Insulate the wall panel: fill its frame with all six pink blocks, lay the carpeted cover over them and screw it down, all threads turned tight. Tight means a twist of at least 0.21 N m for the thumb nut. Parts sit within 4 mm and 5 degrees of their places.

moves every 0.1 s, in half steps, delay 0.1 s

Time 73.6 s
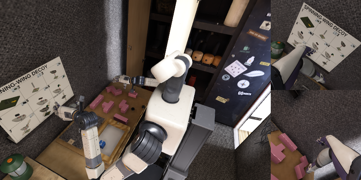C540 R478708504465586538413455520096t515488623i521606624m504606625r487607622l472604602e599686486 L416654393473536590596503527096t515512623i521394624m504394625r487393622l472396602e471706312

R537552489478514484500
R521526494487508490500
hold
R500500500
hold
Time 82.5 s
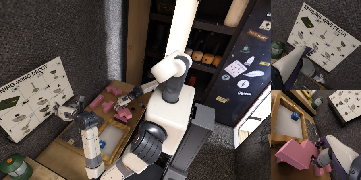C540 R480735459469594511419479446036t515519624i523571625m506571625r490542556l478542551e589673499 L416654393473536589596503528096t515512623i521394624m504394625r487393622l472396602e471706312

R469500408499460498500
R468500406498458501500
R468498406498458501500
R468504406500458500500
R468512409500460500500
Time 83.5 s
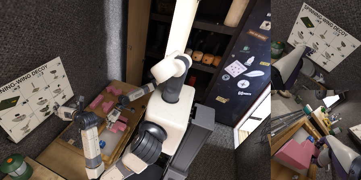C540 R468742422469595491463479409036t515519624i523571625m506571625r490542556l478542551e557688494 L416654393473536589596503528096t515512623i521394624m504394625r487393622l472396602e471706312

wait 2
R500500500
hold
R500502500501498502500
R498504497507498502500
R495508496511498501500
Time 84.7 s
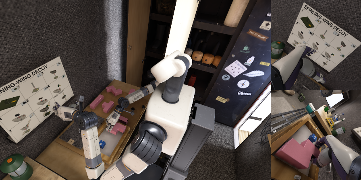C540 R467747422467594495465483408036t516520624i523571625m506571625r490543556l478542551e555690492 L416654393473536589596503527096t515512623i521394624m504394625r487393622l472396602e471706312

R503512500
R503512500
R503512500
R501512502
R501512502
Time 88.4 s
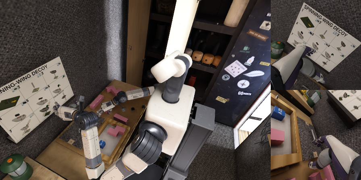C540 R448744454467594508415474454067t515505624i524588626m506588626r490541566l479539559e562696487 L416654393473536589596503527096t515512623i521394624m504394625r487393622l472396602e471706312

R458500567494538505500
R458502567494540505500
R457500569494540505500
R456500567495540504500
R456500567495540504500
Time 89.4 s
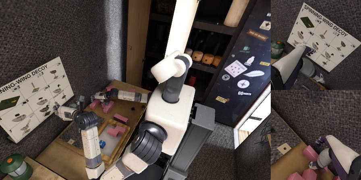C540 R427744487470593520407467518067t515505624i524588626m506588626r490541566l478539559e547709468 L416654393473536589596503528096t515512623i521394624m504394625r487393622l472396602e471706312

R470508540506526501500
R481510527506516501500
R486512518
R493508510
hold
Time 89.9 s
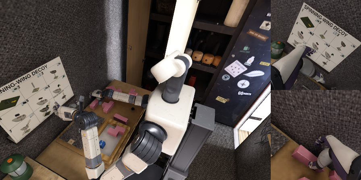C540 R421747497475592528413466534067t515505624i524588626m506588626r490541566l478539559e536709461 L416654393473536589596503528096t515512623i521394624m504394625r487393622l472396602e471706312

hold
R500500500
hold
R500510500t500505500i500496500m500495500
R500526500
R500542500500502503500t500505500i500496500m500495500
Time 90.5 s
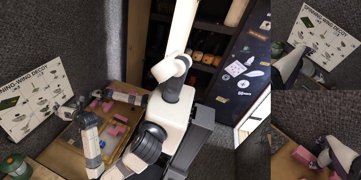C540 R421747498475592529413465534065t515506624i524587626m506587626r490541566l478539559e536709461 L416654393473536590596503527096t515512623i521394624m504394625r487393622l472396602e471706312

R500546500t500505500i500495500m500495500
R502542499m500495500
R500530500t499504500i500495500m500495500
R500520500t499504500i500495500m500494500
R500512500t500504500i500495500m500494500
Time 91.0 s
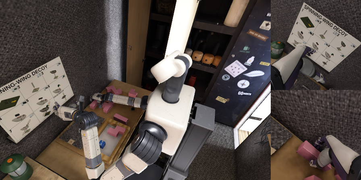C540 R421757498474592529413464535050t515514624i524580626m506578626r490541566l478539559e535710458 L416654393473536589596503528096t515512623i521394624m504394625r487393622l472396602e471706312

Rt500504500i500494500m500494500
Rt500504500i500494500m500494500
Rt500499500i500494500m500500499
R501502502t500501500i500499500m500498499
Rt501507499i499497499m500496498r500500499
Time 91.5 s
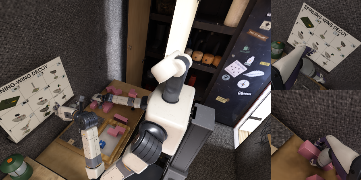C540 R421758498474592529413464535041t515516625i524572626m506572626r490541566l478539559e534710457 L416654393473536590596503527096t515512623i521394624m504394625r487393622l472396602e471706312

Rt501514498i499495499m500493499r500500497l501500497
Rt501518497i499492498m500491498
R500498500r500500497
R500480500500498497500i499492498m499491497r500500497l501500498
R500458500500496497500l500500498
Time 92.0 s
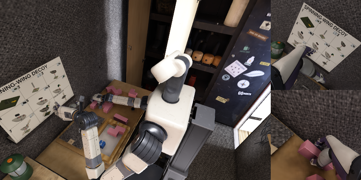C540 R421758498474592529413464535038t515518624i524570625m507571625r490540563l479539557e534710457 L416654393473536590596503527096t515512623i521394624m504394625r487393622l472396602e471706312

R503426488502486499500t501517497r500500497l500500498
R511412469500476500500m500492498r500500497l500500498
R522426437500464500500
R533452412500458500500r500501497l500501498
R540482394499456498500
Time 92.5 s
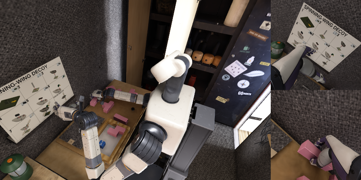C540 R423743492471592526409465522037t515518624i524570625m506571625r491540559l479539553e541708466 L416654393473536590596503527096t515512623i521394624m504394625r487393622l472396602e471706312

R538494392498458501500
R537502388497458500500r499501499l500501499
R537502388498456501500
R540500388499456498500
R540500391500456500500r500502499l500501500
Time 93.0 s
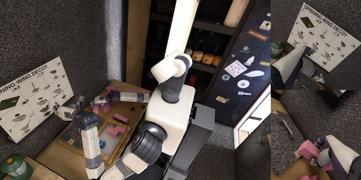C540 R432740466464592514407465489037t515518624i524570625m506571625r490542556l478541551e553707472 L416654393473536590596503527096t515512623i521394624m504394625r487393622l472396602e471706312

R539500390499456498500
R537502391498458501500
R536500389498458501500
R537500391497458500500
R537500391499456498500
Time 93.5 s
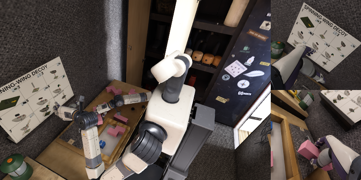C540 R441741439461592501417465457037t515518624i524570625m506571625r490543556l478542551e557704478 L416654393473536590596503527096t515512623i521394624m504394625r487393622l472396602e471706312

R537500391499456498500
R537500391500458500500
R537500391500458500500
R536500389500456500500
R536500392497458500500
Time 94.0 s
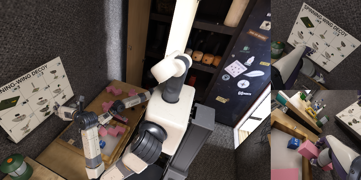C540 R450741412464592488436466431037t515518624i524570625m506571625r490543556l478542551e551701480 L416654393473536589596503528096t515512623i521394624m504394625r487393622l472396602e471706312

R536504392497458500500
R535510395499460498500
R529514412500468500500
R523520432500480500500
R515520453t500518497
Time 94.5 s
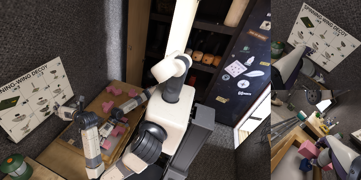C540 R459742387470592476462465414037t515518624i524570625m506571625r490543556l478542551e539701476 L416654393473536589596503528096t515512623i521394624m504394625r487393622l472396602e471706312

R511516469
R505508486
hold
hold
R500500500
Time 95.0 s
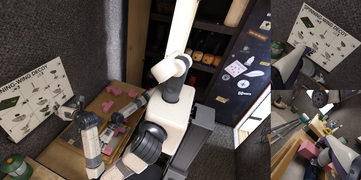C540 R461745380471592475466465413037t514518625i524570625m506571625r490543556l478542551e538703472 L416654393473536590596503527096t515512623i521394624m504394625r487393622l472396602e471706312

hold
R500502500502500499500
R499504498504502499500
R500504497507504500500
R500504497510506500500
R500506497
R499510498504502499500
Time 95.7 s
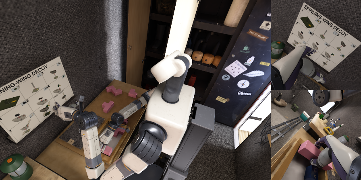C540 R461746380471593479464469412037t514518625i524570625m506571625r490543556l478542551e539705470 L416654393473536589596503527096t515512623i521394624m504394625r487393622l472396602e471706312

R500512500
R500512500
R500512500
R500512500
R500512500
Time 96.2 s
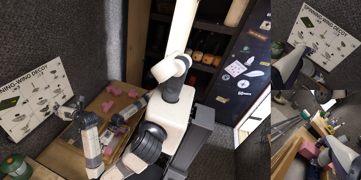C540 R461749379471594481463471412037t514518625i524570625m506571625r490543556l478542551e539706469 L416654393473536589596503527096t515512623i521394624m504394625r487393622l472396602e471706312

R500510500
R499510498
R499510498
R502510499
R500508500
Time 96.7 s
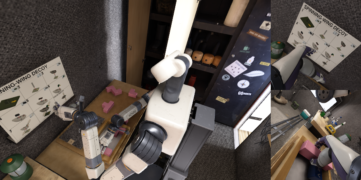C540 R461751379471594481463471412037t514518625i524570625m506571625r490543556l478542551e539706469 L416654393473536589596503527096t515512623i521394624m504394625r487393622l472396602e471706312

hold
hold
hold
R500498500t500511498i500496499m500496499
Rt500502500i500499500m500499500
R501496502t500498500i500502500m500502500
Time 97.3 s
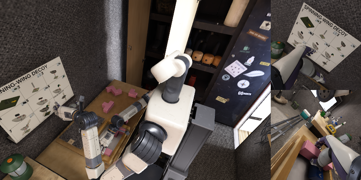C540 R461752379471594481463471412038t514518624i524570625m506571625r490543556l478542551e539706468 L416654393473536590596503527096t515512623i521394624m504394625r487393622l472396602e471706312

R501492502t500496500i500504500m500504500
R500474500t500493500i500509500m500509500r500499501l500499501
R502456506500502500500t500483499i500520500m500520499r500499502l500500503
R511454537502512499500t501478500i500522501m500525500r500498506l500499504
R523466576502524496500t501484500i500519500r500499504l501498506
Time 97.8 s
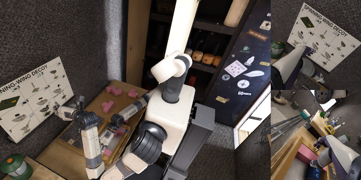C540 R461748380471594481462471412059t514508625i524582626m506582626r490543557l478541552e539705469 L416654393473536590596503527096t515512623i521394624m504394625r487393622l472396602e471706312

R533482606502530496500r500498506
R536494616502532496500r500499505l500500502
R537502618503532498500i500501500r500499503l500500502
R535502617503532498500r500500502
R536502619504534499500
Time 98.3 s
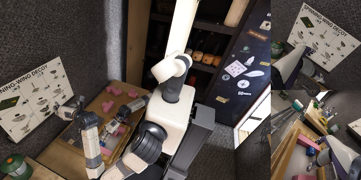C540 R468743403470595490442473423093t515492624i524601626m506601626r490540565l478540558e558702480 L416654393473536590596503527096t515512623i521394624m504394625r487393622l472396602e471706312

R536502619504534499500
R537502618506532498500
R536502619506532498500
R535502617507532500500
R535502617506534501500
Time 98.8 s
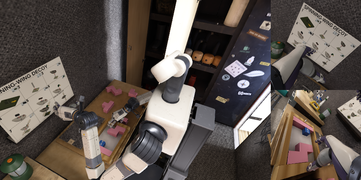C540 R477744432470595501423477441094t515492624i524601626m506601626r490540566l478540559e579692489 L416654393473536590596503527096t515512623i521394624m504394625r487393622l472396602e471706312

R536500619504534499500
R537500618504532499500
R536502619504532499500
R536502619502532499500
R534502620499534498500
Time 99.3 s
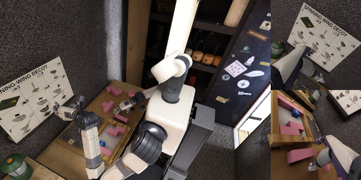C540 R486744461472595513410479463094t515492624i524601626m506601626r490540566l478540559e594680493 L416654393473536590596503527096t515512623i521394624m504394625r487393622l472396602e471706312

R534502620499534498500
R534502620497534500500
R534502620494532499500
R535502622493532500500
R535502622490532500500
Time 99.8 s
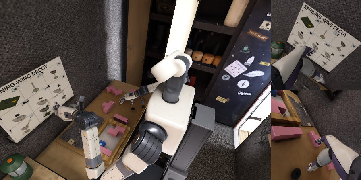C540 R494744490477596517403479490094t515492624i524601626m506601626r490540566l478540559e603669495 L416654393473536590596503527096t515512623i521394624m504394625r487393622l472396602e471706312

R535502622490532500500
R535500622488530501500
R535502622486528501500
R533504618484526502500
R528508602486524501500
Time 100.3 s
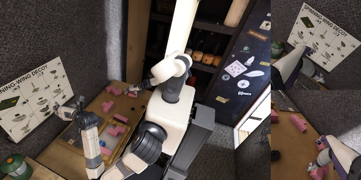C540 R503745520480597513404478517094t515492624i524601626m506601626r490540566l478540559e604658499 L416654393473536590596503527096t515512623i521394624m504394625r487393622l472396602e471706312

R522510581488520501500
R516514553493512500500
R511514534
R505510516
hold
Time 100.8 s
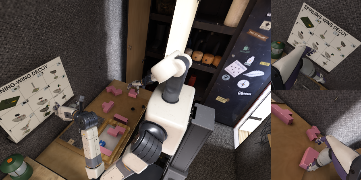C540 R508747537480598507407479532094t515492624i524601626m506601626r490540566l478540559e596650504 L416654393473536589596503528096t515512623i521394624m504394625r487393622l472396602e471706312

hold
hold
R500504497
R500508497
R499512498
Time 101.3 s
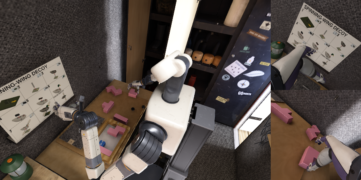C540 R508748538481598507407479531094t515492624i524601626m506601626r490540566l478540559e596650504 L416654393473536590596503527096t515512623i521394624m504394625r487393622l472396602e471706312

R500512500
R500512500
R500512500
R500512500
R500512500
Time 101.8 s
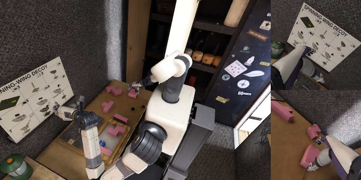C540 R508751538481598507407479531094t515492624i524601626m506601626r490540566l478540559e595653504 L416654393473536590596503527096t515512623i521394624m504394625r487393622l472396602e471706312

R500514500
R498512501
R500512500
R500514500
R500514500
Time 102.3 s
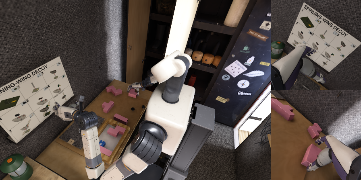C540 R508754538481598507407479531094t515492624i524601626m506601626r490540566l478540559e595655504 L416654393473536589596503527096t515512623i521394624m504394625r487393622l472396602e471706312

R500512500
R500512500
R500512500
R500512500
R500512500
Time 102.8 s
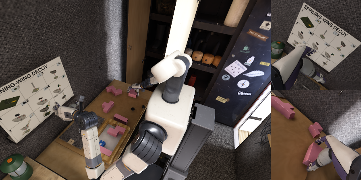C540 R508757538481598507407479531094t515492624i524601626m506601626r490540566l478540559e594658503 L416654393473536590596503527096t515512623i521394624m504394625r487393622l472396602e471706312

R500508500
hold
hold
Rt500502500i500498500m500498500
R501498502498500501500t500505500i500496500m500496500
Ri500496500m500496500
